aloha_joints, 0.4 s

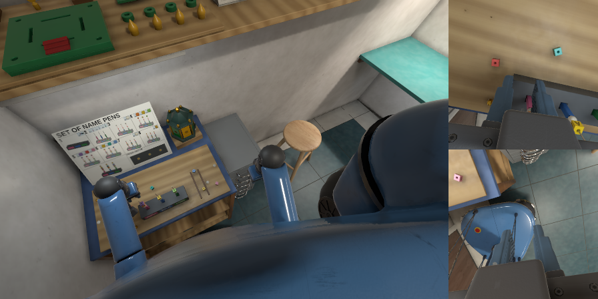R joints 9 -21 134 1 -108 -9, 312 -250 199, 10 0 -100, 0 -100 0, 28. L joints 6 -4 106 0 -91 2, 445 257 123, 18 3 -98, 14 -99 0, 28. Torso joints 768. Base. Camera 93 -24 927, 47 -18 -87, -35 -94 0
[0.108, -0.078, 1.845, -0.009, -1.588, 0.036, 0.29, 0.162, -0.362, 2.340, 0.017, -1.881, -0.154, 0.29, 0.768, 0.000, 0.000, 0.000]

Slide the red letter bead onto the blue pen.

[0.262, -0.051, 1.623, 0.018, -1.392, -0.084, 0.29, 0.163, -0.361, 2.337, 0.017, -1.879, -0.155, 0.29, 0.768, 0.000, 0.000, 0.000]
